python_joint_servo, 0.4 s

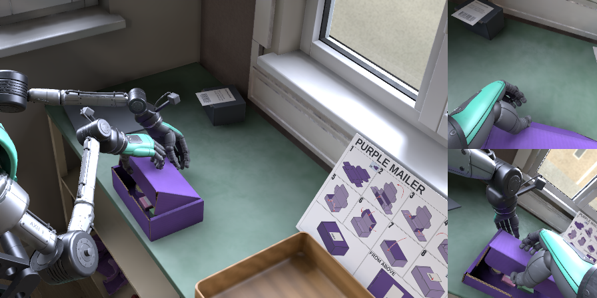R joints 30 13 -54 103 -8 -78 61, 486 33 128, 16 9 -98, 99 -4 16, 55, tips 15 10 124, 21 78 125, 4 81 125, -12 78 121, -28 79 109. L joints 46 17 -45 59 47 -54 69, 613 53 60, -9 -71 -70, -79 -39 48, 29, tips 16 -25 124, 21 -69 126, 4 -70 125, -12 -70 122, -28 -72 109. Torso joints 292. Base. Camera -32 -1057 1141, 45 64 -62, 83 -55 5
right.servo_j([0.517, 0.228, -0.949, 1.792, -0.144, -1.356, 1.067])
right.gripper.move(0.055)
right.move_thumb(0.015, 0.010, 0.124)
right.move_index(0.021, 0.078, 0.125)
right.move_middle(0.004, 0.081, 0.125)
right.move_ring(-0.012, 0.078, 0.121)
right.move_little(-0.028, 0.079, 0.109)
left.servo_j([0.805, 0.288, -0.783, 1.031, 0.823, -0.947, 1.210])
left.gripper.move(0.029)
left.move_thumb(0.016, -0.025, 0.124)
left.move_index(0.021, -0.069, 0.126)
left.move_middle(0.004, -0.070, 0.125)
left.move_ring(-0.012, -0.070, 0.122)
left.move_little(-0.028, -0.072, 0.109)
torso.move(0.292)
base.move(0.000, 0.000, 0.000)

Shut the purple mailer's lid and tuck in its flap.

right.servo_j([0.487, 0.245, -0.976, 1.799, -0.230, -1.312, 1.118])
right.gripper.move(0.042)
right.move_thumb(0.015, 0.013, 0.124)
right.move_index(0.021, 0.081, 0.125)
right.move_middle(0.004, 0.080, 0.125)
right.move_ring(-0.012, 0.077, 0.121)
left.servo_j([0.803, 0.290, -0.784, 1.035, 0.821, -0.946, 1.211])
left.gripper.move(0.033)
left.move_thumb(0.013, -0.021, 0.125)
left.move_middle(0.004, -0.069, 0.125)
